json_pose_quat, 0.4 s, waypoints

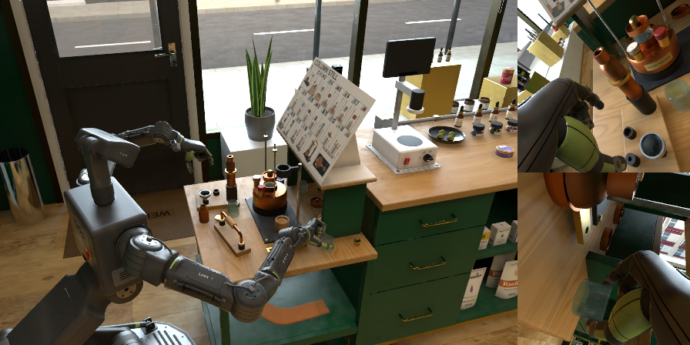R 673 -311 51, 76 -40 -52, 46 89 -1, 28, tips 15 16 124, 15 74 125, 6 44 65, -9 41 58, -21 40 53. L 468 216 185, 17 -3 -99, -97 18 -17, 48, tips 15 -4 124, 15 -90 126, 7 -44 74, -10 -40 66, -22 -40 59. Base. Camera -263 -1205 1074, 50 70 -50, 81 -58 -1
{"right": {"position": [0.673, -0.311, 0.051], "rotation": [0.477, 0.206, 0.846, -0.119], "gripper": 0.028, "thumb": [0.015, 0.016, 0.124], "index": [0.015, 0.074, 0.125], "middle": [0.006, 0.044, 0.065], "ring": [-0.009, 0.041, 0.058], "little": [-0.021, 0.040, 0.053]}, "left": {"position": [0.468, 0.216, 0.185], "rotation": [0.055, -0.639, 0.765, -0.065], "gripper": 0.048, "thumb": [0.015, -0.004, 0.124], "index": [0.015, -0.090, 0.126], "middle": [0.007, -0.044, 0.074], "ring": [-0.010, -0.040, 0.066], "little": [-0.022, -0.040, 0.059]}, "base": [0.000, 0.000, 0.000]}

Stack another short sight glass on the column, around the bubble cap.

{"right": {"position": [0.635, -0.237, 0.096], "rotation": [0.476, 0.207, 0.846, -0.120], "gripper": 0.013, "thumb": [0.016, 0.037, 0.120], "index": [0.017, 0.054, 0.121], "middle": [0.006, 0.045, 0.062], "ring": [-0.010, 0.043, 0.056], "little": [-0.021, 0.041, 0.052]}, "left": {"rotation": [0.055, -0.640, 0.764, -0.066], "gripper": 0.049, "little": [-0.021, -0.040, 0.059]}}
